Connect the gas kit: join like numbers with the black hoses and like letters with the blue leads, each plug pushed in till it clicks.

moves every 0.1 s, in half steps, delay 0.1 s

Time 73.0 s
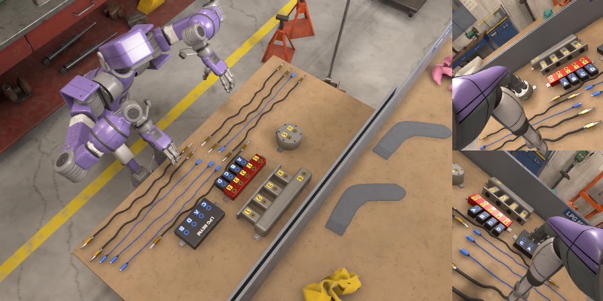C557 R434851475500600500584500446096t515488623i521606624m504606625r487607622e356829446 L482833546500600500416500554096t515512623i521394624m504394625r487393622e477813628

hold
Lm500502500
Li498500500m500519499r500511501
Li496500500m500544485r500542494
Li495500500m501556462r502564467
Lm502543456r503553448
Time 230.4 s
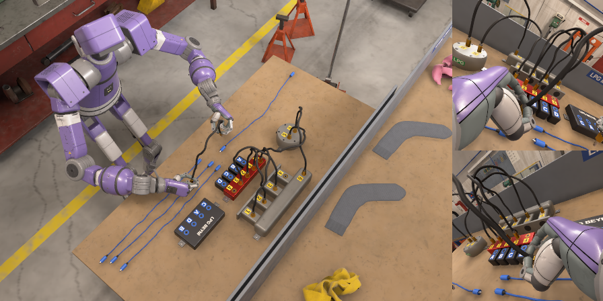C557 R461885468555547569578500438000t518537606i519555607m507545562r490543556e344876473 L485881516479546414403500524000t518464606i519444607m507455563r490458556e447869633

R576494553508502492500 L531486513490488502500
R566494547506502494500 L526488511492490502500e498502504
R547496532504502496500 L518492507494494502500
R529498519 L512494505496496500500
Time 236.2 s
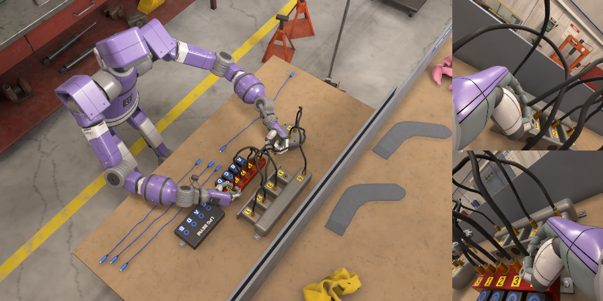C557 R501894461559539571577499436000t519537605i519555606m507545562r490543556e384879467 L541877486468535412406500534000t518464606i519445607m507455563r490457556e486858597

R498504498 L538514420504482498500t504475481i506523482
L527514427504480498500t504473479i506525480
R498504498 L521514437506480498500
L514510453504484498500
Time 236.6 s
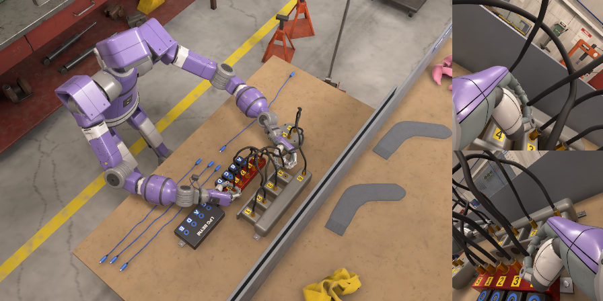C557 R501894461558539571577500437000t518537605i519555607m507545562r490543556e384879467 L549880470479537410402500522000t518463606i519445607m507455563r490457556e487857577

L509504468502488498500t504473479
L505504482
hold
hold
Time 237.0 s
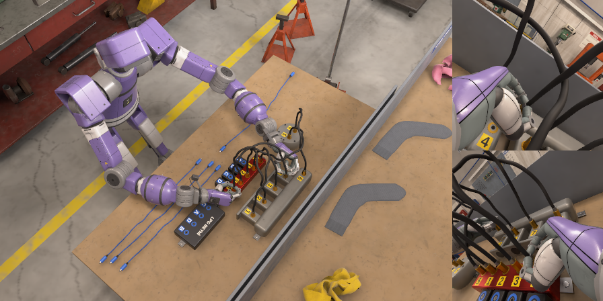C557 R501894461558539571577500437000t518537605i519555607m507545562r490543556e384879467 L551881465486539409401500515000t518463606i519444607m507455563r490457556e487854569

hold
hold
hold
L500502498
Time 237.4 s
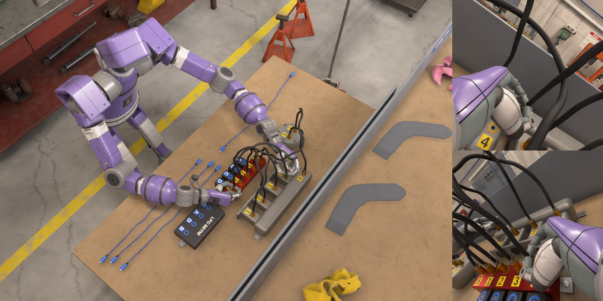C557 R501894461558539571577500437000t518537605i519555607m507545562r490543556e384879467 L551881465486539409401500515000t518463606i519444607m507455563r490457556e487854569

hold
hold
hold
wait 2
L502502510502500504500
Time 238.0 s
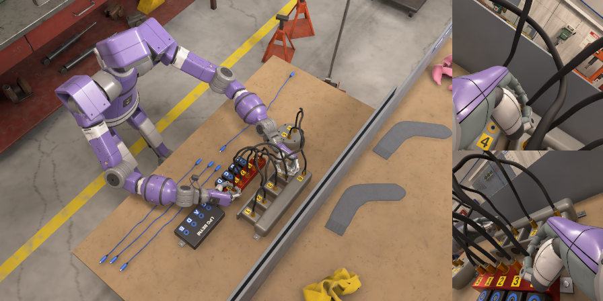C557 R501894461558539571577500437000t518537605i519555607m507545562r490543556e384879467 L551881465486539409401500515000t518462605i519444607m507455563r490457556e486854569

L505504522502500506500
L507504526502500506500
L505504524502500506500
L501504514502500504500
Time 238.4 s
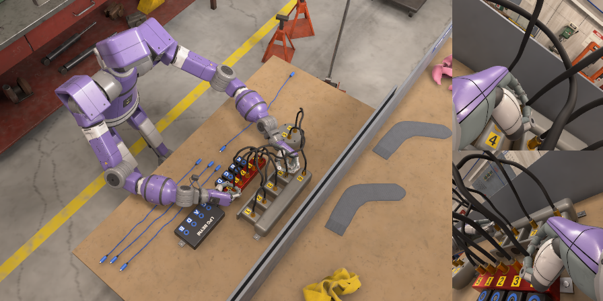C557 R501894461558539571577500437000t518537605i519555607m507545562r490543556e384879467 L552882468485539409401497515000t518463605i519444607m507455563r490457556e487854572

L502502506
hold
hold
L500504498500500504500
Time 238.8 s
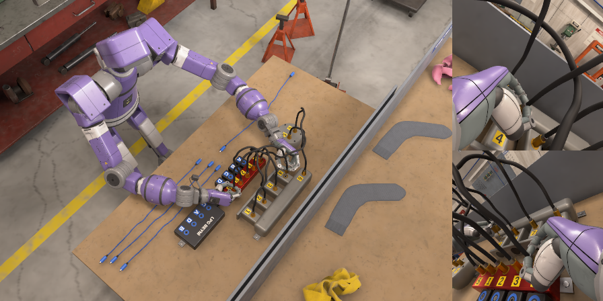C557 R501894461558539571577500437000t518537605i519555607m507545562r490543556e384879467 L552882470484539409401495515000t518463606i519444607m507455563r490457556e488854574

L500510498502500506500
L500514500
L502512500500498502500
L502512500
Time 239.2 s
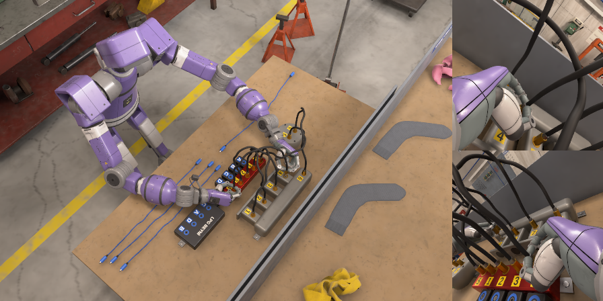C557 R501894461558539571577500437000t518537605i519555607m507545562r490543556e384879467 L552884470483539410401492515000t518463606i519444607m507455563r490457556e487854573

L500510500
hold
hold
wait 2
L502502502
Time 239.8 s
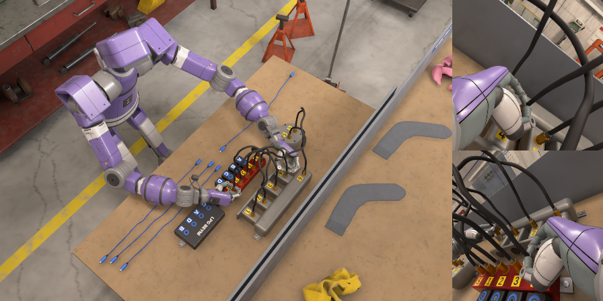C557 R501894461558539571577500437000t518537605i519555607m507545562r490543556e384879467 L552885470484539409401492514000t518463606i519444607m507455563r490457556e487855573

L502502504
L502504506
L502504508
L502508504
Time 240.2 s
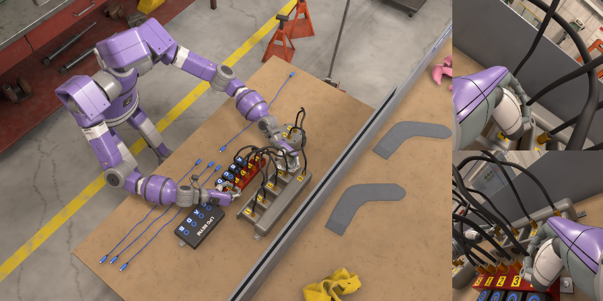C557 R501894461558539571577500437000t518537605i519555607m507545562r490543556e384879467 L552886471484539409401492514000t518463606i519444607m507455563r490457556e487855573

L500512500
L500516498
L500520498
L500528500
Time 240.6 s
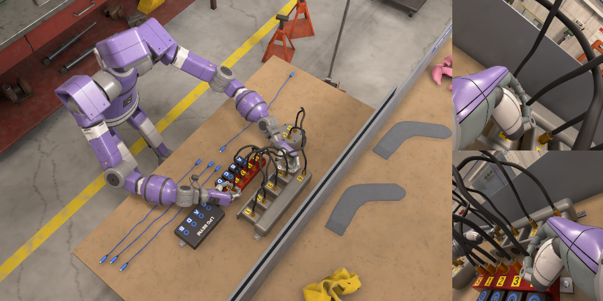C557 R501894461558539571577500437000t518537605i519555607m507545562r490543556e384879467 L553887471484538409401492514000t518462605i519445607m507455563r490457556e486856573

L498534502
L496538506
L492546510
L489554512
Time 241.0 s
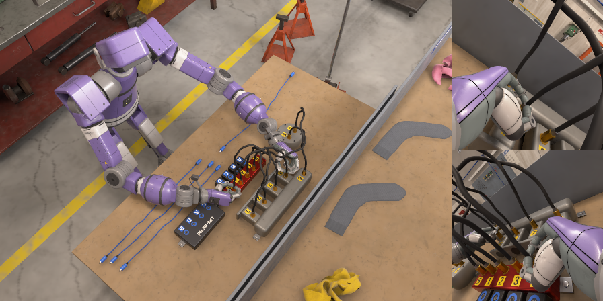C557 R501894461558539571577500437000t518537605i519555607m507545562r490543556e384879467 L552890471484538409401493514000t518463605i519445606m507455563r490457556e484858571

L491548512
L489546512
L492544510
L498526506
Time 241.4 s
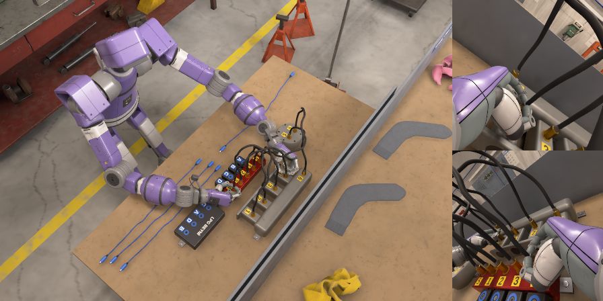C557 R501894461559539571577500437000t518537605i519555607m507545562r490543556e384879467 L552891471485537408401494514000t518462605i520444606m507455563r490457556e483860570

L504510502e508488502
L504506502
L504506502502500502500
hold
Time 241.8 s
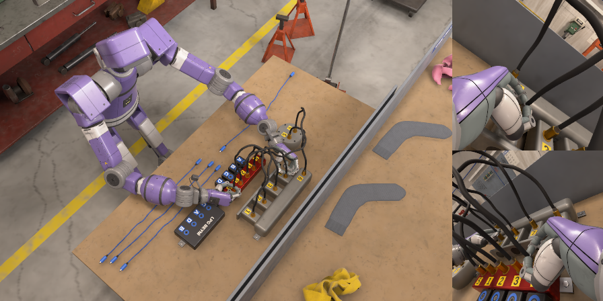C557 R501894461558539571577500437000t518537605i519555607m507545562r490543556e384879467 L552891471484539409401492515000t518462605i519444606m507455563r490457556e484858570

hold
Rt504527480i506473479 L502506504500500500500t504474481
R500502500t502520489i504481487m500499503r500499502 L502506502500500498500t503481488i504518488m500500503r500501502
Rt500504497i500498497m500499506r500497506 L502506502500500496500t500497498i500502498m500501506r500501505
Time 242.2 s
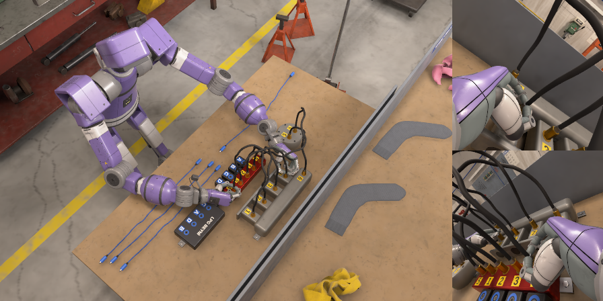C557 R501894461558539571577500437000t518537605i519555607m507545562r490543556e384879467 L552891471484539409401493515000t518462605i519444606m507455563r490457556e484858570

R500504498t499491501i498511500m500499510r500499507 L502506504500500494500t499510502i498489501m500501511r500504508
R498502498t499489502i498514500m500499509r500499506 L502504504500500494500t499512502i498487501r500502507
R494500494t499487503i498514501r500499505 L502502508500500494500t499513503i498486502r500501505
R489494487498500500500t499494500i499507500 L499492518500500494500t499506500i499494501r500500503
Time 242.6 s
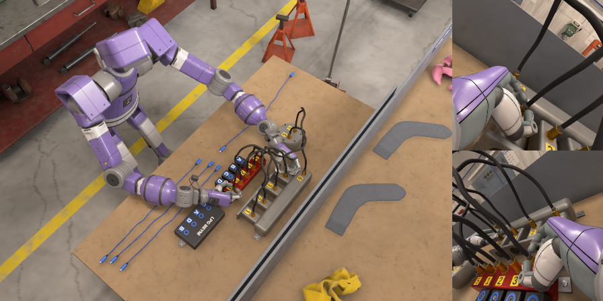C557 R500894460558539571577500437011t517528607i517566607m507544573r490541563e383879466 L553892472485539409401497515011t517472607i517434607m507457573r490460564e484859571

R479490479496500502500t500500499i500499500 L495490530502498494500t500500499i500501500r500500502
R475490477494502504500 L489492534506498496500
R473494479494502506500 L481496531510500498500
R473496479494500508500 L481496531510500500500t500499500
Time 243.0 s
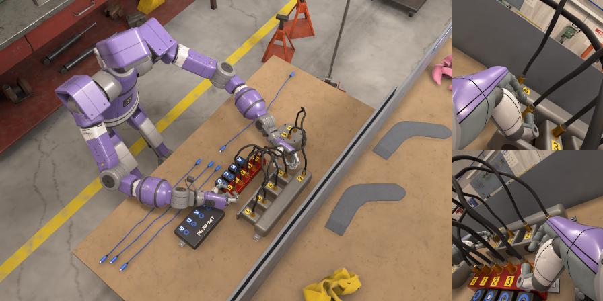C557 R496892456558543569577499436014t517526606i517568608m507543574r490540566e380879464 L551890478488543411401501514014t517474606i517433608m507456574r490460566e487857580

R471496475492500508500 L480494535512498499500
R457494466485502513500 L468494549520500497500
R444496456479502519500 L455494562530500495500e495498574
R438496451475502521500 L451492562534504495500
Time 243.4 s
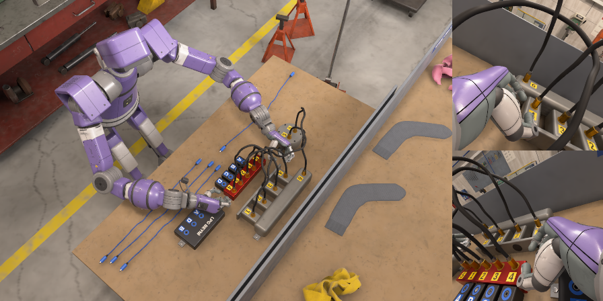C557 R488891449555554564576500435014t517526606i517567608m507543574r490540566e374877459 L545890487489554417401500513014t517473606i517433608m507456574r490460566e485860591

R436496447475502521500 L454492556534510495500
R440498445475500521500 L458494544534514495500
R442496445475500521500 L460494536534516493500
R444496446477498521500e467464469 L463496526532518493500
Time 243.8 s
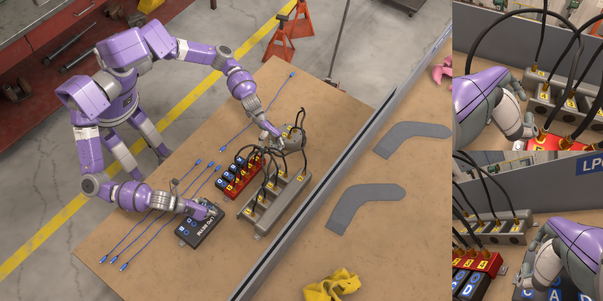C557 R474891437546572552575499434014t517526606i517567608m507543574r490540566e364871452 L536888499487574434402501519014t517473606i517433608m507456574r490460566e485855604

R446496448479498521500e471464471 L467496519530520493500
R450496448479498519500 L470496509528518493500
R458498454481498517500 L474498503524516493500
R470498465485498513500 L480498499518514495500
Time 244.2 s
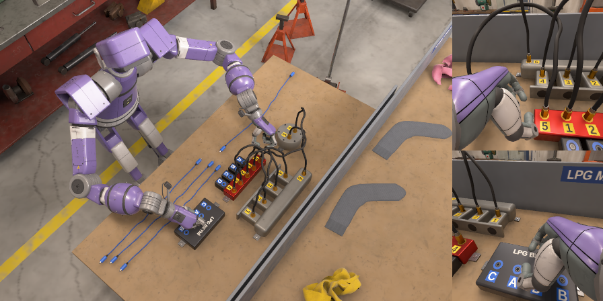C557 R463891425534586539576500435014t517526606i517567608m507543574r490540566e358864446 L529888503485587453405500532013t517473606i517433608m507456574r490460566e487850606

R481498479490500508500 L488498497512510497500
R490500492496500504500
hold
hold
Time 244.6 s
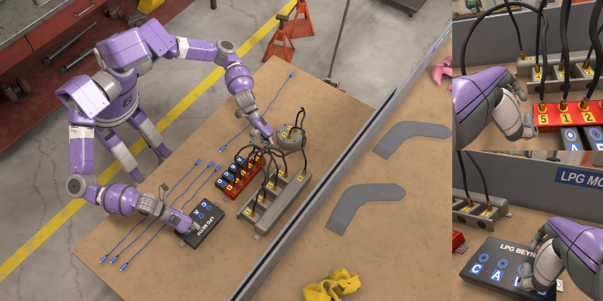C557 R459891421529589534576500435014t517526606i517567608m507543574r490540566e356861444 L527888503484590460407500537013t517473606i517433608m507456574r490460566e489848604

L500500500
hold
hold
hold
L500500502
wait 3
B499498500
B496494500
